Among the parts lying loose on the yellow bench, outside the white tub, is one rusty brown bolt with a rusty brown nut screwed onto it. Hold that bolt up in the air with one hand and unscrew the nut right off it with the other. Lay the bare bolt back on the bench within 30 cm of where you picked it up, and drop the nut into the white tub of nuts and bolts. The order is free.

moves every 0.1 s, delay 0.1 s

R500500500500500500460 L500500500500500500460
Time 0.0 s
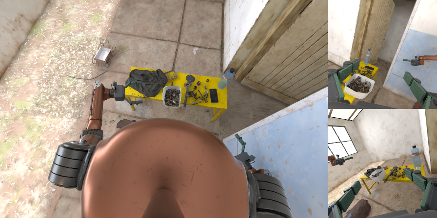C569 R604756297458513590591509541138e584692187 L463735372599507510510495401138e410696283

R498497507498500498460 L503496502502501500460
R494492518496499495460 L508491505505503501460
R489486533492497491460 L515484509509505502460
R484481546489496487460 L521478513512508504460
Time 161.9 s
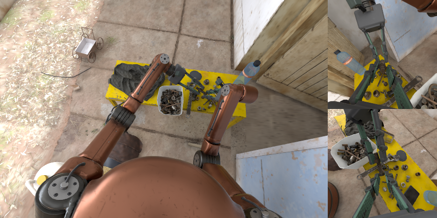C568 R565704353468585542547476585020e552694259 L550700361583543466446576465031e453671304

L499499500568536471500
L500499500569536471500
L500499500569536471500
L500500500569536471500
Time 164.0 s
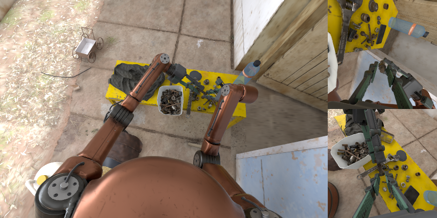C568 R565704353468585542547476585020e552694259 L550700361583544466548413506031e451670305

hold
hold
hold
hold
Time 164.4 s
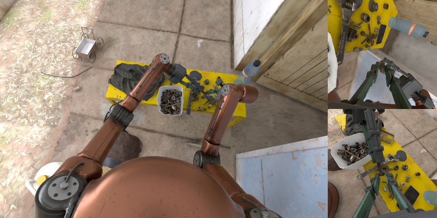C568 R565704353468585542547476585020e552694259 L550700361583544466548413506021e451670305

hold
L500500500489494504500
L500500500470484512500e498499502
L500500500451474520500
L500499500438468526500
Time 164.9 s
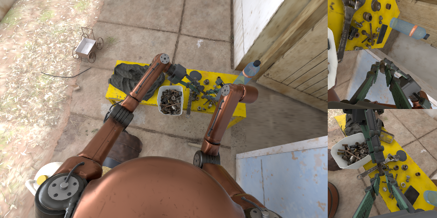C568 R565704353468585541547476585020e552694259 L550700361583543466552418523021e451670305

L500499500433465528500
L500499500432465529500
L500499500432464529500
L500499500432464529500
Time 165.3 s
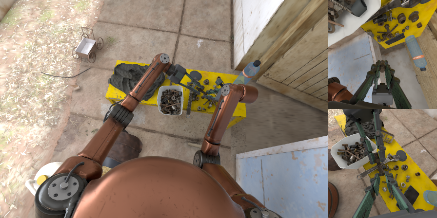C568 R565704353468585542547476585020e552694259 L550700361583543465549472583021e451669305

L500499500431464529500
L500499500431464529500
L500499500431464529500
L500499500432464529500
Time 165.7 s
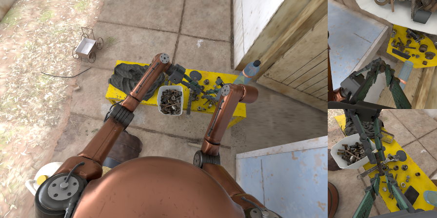C568 R565704353468585542547476585020e552694259 L550700361583543465512548587021e452670305

L500499500432464529500
L500500500432463529500
L500500500431463529500
L500500500431463529500e498503499
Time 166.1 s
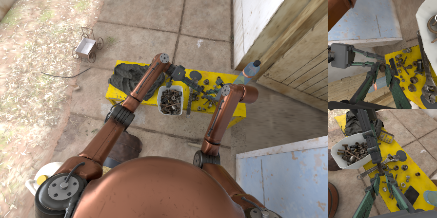C568 R565704353468585542547476585020e552694259 L550700361583543465466589530021e452671304

L500499500431464529500
L500499500431464529500
L500499500432464529500
L500499500432464529500
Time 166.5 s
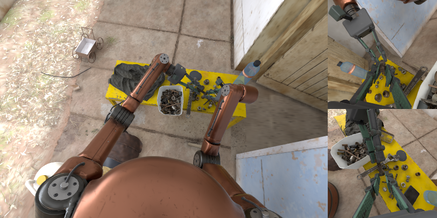C568 R565704353468585542547476585020e552694259 L550700361583543466445567451021e452671304

L500500500432464529500
L500500500431464529500
L500500500431464529500
L500500500431463529500
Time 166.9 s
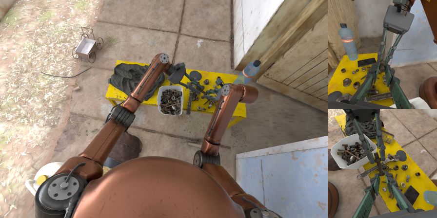C568 R565704353468585542547476585020e552694259 L550700361583543465463497407021e454671304

L500499500442469525500
L500500500462479517500
hold
hold
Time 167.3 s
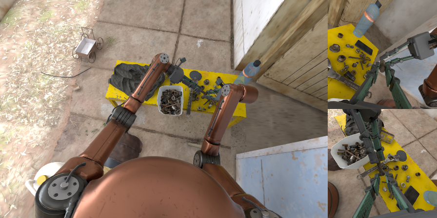C568 R565704353468585542547476585020e552694259 L550700361583543465498440420021e454671303

hold
hold
hold
L500499500500499500510
hold
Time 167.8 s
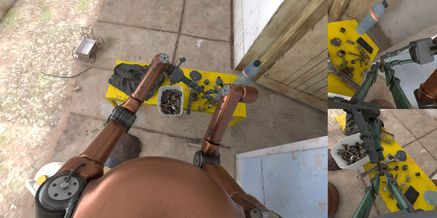C568 R565704353468585542547476585020e552694259 L550700361583543466500438422021e454671303

hold
hold
hold
hold
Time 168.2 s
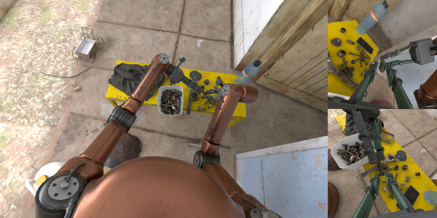C568 R565704353468585542547476585020e552694259 L550700361584543466501438422031e454672303

L500500500511506496500
L500500499530516488500
L500500500549526479500
L500499499561532474500
L500499500567535472500
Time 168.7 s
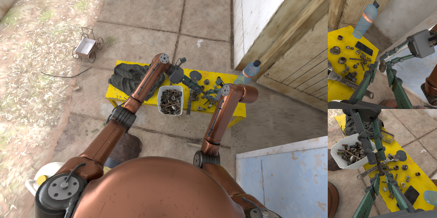C568 R565704353468585542547476585020e552694259 L550700361583543466481465408031e454671303

L500499499568535471500
L500500499569536471500
L500500499569536471500
L500500500569536471500
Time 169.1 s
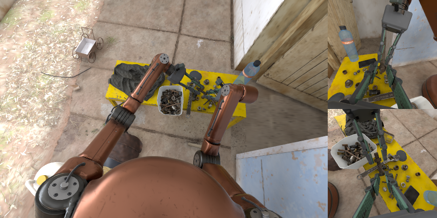C568 R565704353468585542547476585020e552694259 L550700361584543466448540424031e453671304

L500499500569536471500
L499499500569536471500
L499499500569536471500
L500499500569536471500
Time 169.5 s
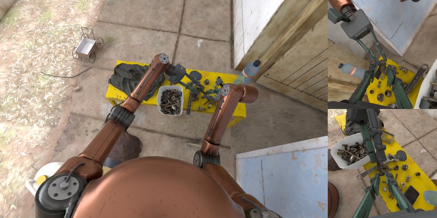C568 R565704353468585542547476585020e552694259 L550700361584543466452588494031e452671304

L500499500568536471500
L500500500568536471500
L500500500568536471500
L500500499569536471500
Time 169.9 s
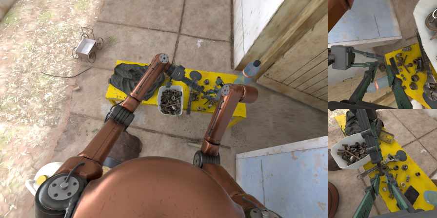C568 R565704353468585542547476585020e552694259 L550700361583543465491573568031e452670305

L500499499569535471500
L500499499569535471500
L500499500569536471500
L500500500569536471500
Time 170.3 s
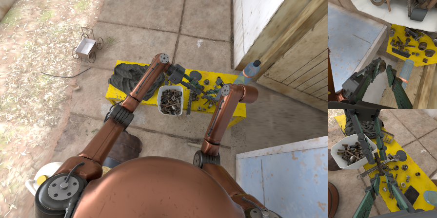C568 R565704353468585542547476585020e552694259 L550700361583543466535506593031e451670305

L500500500569536471500
L500500499569536471500
L500499499569536471500
L500499500558530475500
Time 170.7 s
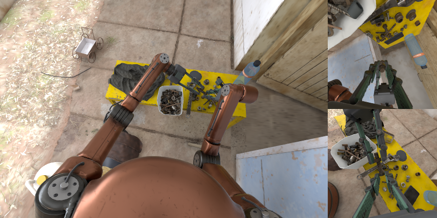C568 R565704353468585542547476585020e552694259 L550700361583543466555435552031e451670305

L500499500539520483500
hold
hold
hold
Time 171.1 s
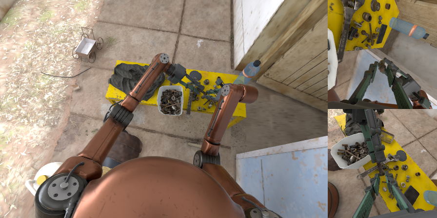C568 R565704353468585542547476585020e552694259 L550700361583543466548413507031e451670305

hold
hold
L499500500500500500486
hold
hold
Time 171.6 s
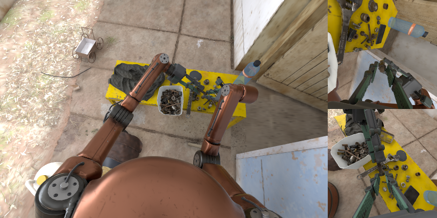C568 R565704353468585542547476585020e552694259 L550700361583543466548412506026e451670305

hold
hold
hold
L500499499489494505500
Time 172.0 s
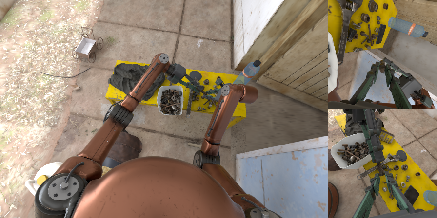C568 R565704353468585542547476585020e552694259 L550700361583543466548412506021e451670305

L500499499470484513500
L500499499451475521500e499499501
L500499500438468526500
L500499500433466528500
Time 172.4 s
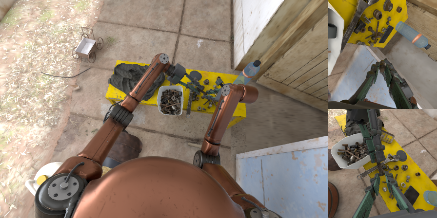C568 R565704353468585542547476585020e552694259 L550700361583543466555432548021e451670305

L500499500432464529500
L500499500432464529500
L500499500432464529500
L500499500431464529500
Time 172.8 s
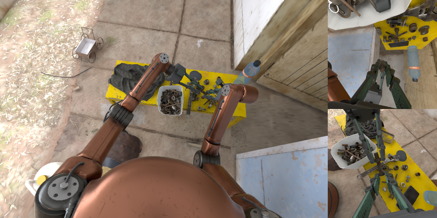C568 R565704353468585542547476585020e552694259 L550700361583543465538501592021e451670305

L500499500431464529500
L500499500431464529500
L500499500432464529500
L500499500432464529500e498502499
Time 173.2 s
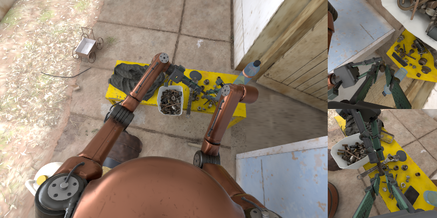C568 R565704353468585542547476585020e552694259 L550700361583543465494570571021e452670305

L500500500432463529500
L500500500431463529500
L500500500431463529500
L500499500431464529500
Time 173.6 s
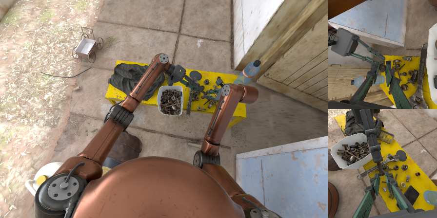C568 R565704353468585542548476585020e552694259 L550700361584543466454589499021e451671304

L500499500432464529500
L500499500432464529500
L500500500432464529500
L500500500431464529500
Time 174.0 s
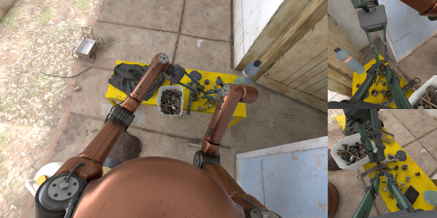C568 R565704353468585542547476585020e552694259 L550699361583543466447545428021e452671304

L500500500431464529500
L500500500431464529500
L500500500431464529500
L500500500442469525500
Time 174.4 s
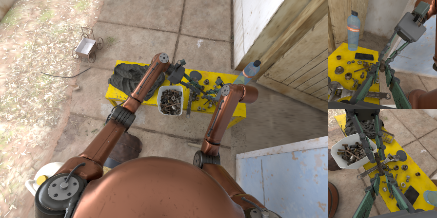C568 R565704353468585542547476585020e552694259 L549699361583543465478469408021e454671303

L500500500462479517500
L500499500481489509500
hold
hold
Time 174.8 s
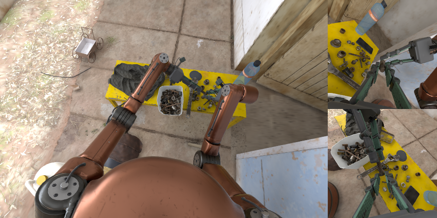C568 R565704353468585542547476585020e552694259 L549699361583543466500438422021e454671303

L500500500
hold
L500500500500500500510
hold
hold
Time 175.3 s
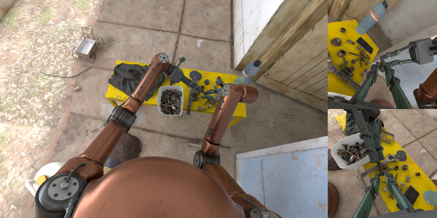C568 R565704353468585542547476585020e552694259 L549700361583543465500437422024e454671303

hold
L500499499511505496500
L500499499531515487500
L500500499550525479500
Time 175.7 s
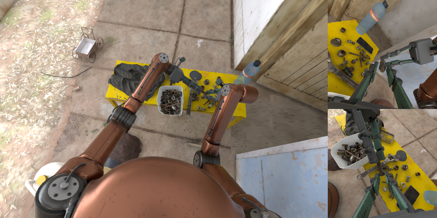C568 R565704353468585542547476585020e552694259 L550700361583543466498441420031e454672303

L500500500562532474500
L500499500566535472500
L500499500568536471500
L500499500568536471500
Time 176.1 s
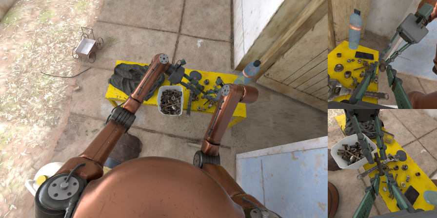C568 R565704353468585542547476585020e552694259 L549700361583543466461502408031e453671303

L500500500569536471500
L500499500569535471500
L500499500569536471500
L499499499569536471500
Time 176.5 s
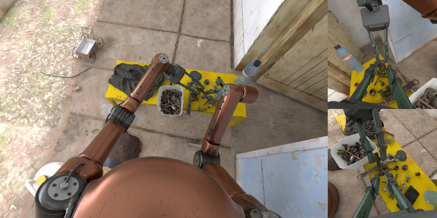C568 R565704353468585542547476585020e552694259 L550699361584543466445571455031e452671304

L499500499569536471500
L500500499569536471500
L500500500568536471500
L500499500568536471500
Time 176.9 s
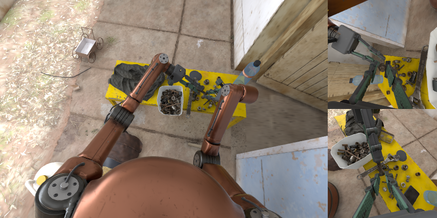C568 R565704353468585542547476585020e552694259 L549700361583543466468588535031e452671304

L500499500568536471500
L500500500569536471500
L500500500569536471500
L500499500569535471500
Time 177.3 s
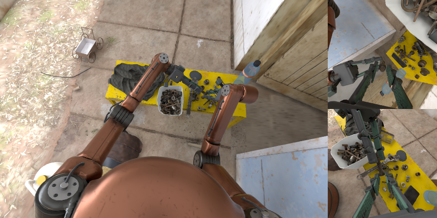C568 R565704353468585542547476585020e552694259 L549700361583543465515543589031e451670305

L500499499569536471500
L500499499569536470500
L500500499569536471500
L500500500569536471500
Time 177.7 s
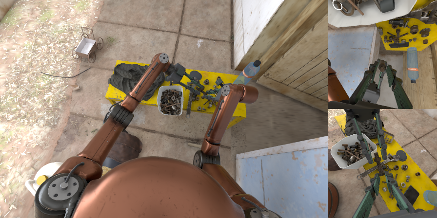C568 R565704353468585542547476585020e552694259 L550699361583543465550467580031e451670305

L500499500569535471500
L500499500558530475500
L500499500538520483500
hold
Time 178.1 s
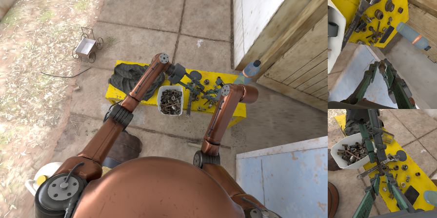C568 R565704353468585542547476585020e552694259 L550699361583543466551416518031e451670305

L499500500507504497500
hold
hold
hold
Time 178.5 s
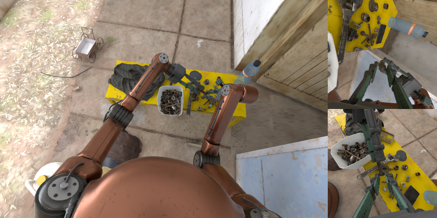C568 R565704353468585542547476585020e552694259 L549700361583543465548412506031e451670305

hold
L500499499500500500486
hold
hold
hold
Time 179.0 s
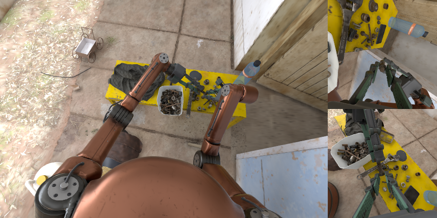C568 R565704353468585542547476585020e552694259 L549699361583543465548412506021e451670305

hold
hold
L500500500489494505500
L500499500470484513500e498498501
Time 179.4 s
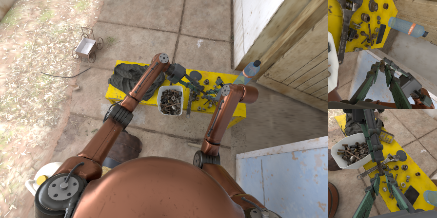C568 R565704353468585542547476585020e552694259 L549700361583543465548413507021e451670305

L500499500451474521500
L500499500439468526500
L500500500434465528500
L500500500432464529500
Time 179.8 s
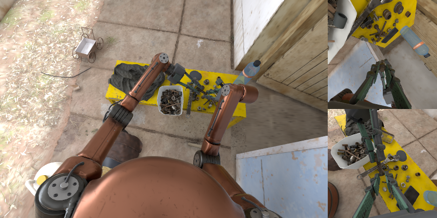C568 R565704353468585542547476585020e552694259 L549700361583543465555446564021e450670305

L500500500431464529500
L500499500431464529500
L500499500431464529500
L500499500432464529500
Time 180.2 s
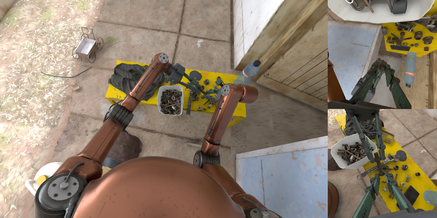C568 R565704353468585542547476585020e552694259 L549700361583543465528521594021e451670305

L500499500432464529500
L500499500432464529500
L500500500431464529500e499501500
L500500500431464529500
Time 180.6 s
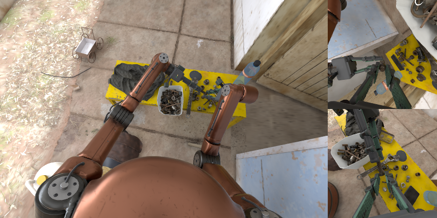C568 R565704353468585542547476585020e552694259 L549700361583543465482580557021e451670305

L500500500431464529500
L500499500432464529500
L500499500432464529500
L500499500432464529500
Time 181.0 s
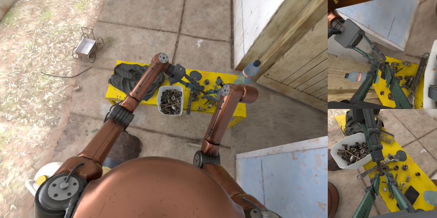C568 R565704353468585542547476585020e552694259 L549699361583543466449583480021e451670304

L500500500431464529500
L500500500431464529500
L500499500431464530500
L500499500431464530500
